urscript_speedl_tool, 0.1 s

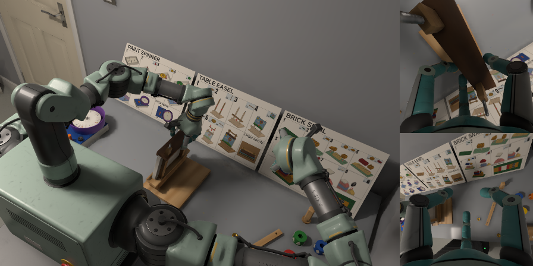R 304 696 650, 21 70 68, 32 61 -72, 59, tips 0 -37 147, 33 19 146, -33 19 147. L -8 896 872, -24 96 12, -81 -27 53, 45, tips 0 44 147, 15 -18 142, -15 -18 142. Camera 1129, 5 70 71, 100 -7 0

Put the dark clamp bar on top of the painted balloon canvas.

speedl(in_tool([-0.091, 0.168, 0.158, -0.48, -0.34, -0.25]), a=5) # right
rq_move(156) # right
set_thumb([0.000, 0.028, -0.007]) # right
set_index([-0.026, -0.016, -0.007]) # right
set_middle([0.026, -0.021, -0.005]) # right
speedl(in_tool([0.000, 0.001, -0.061, 0.00, 0.00, 0.00]), a=5) # left
rq_move(158) # left
set_thumb([0.000, 0.040, 0.000]) # left
set_index([0.080, -0.032, 0.014]) # left
set_middle([-0.081, -0.027, 0.015]) # left
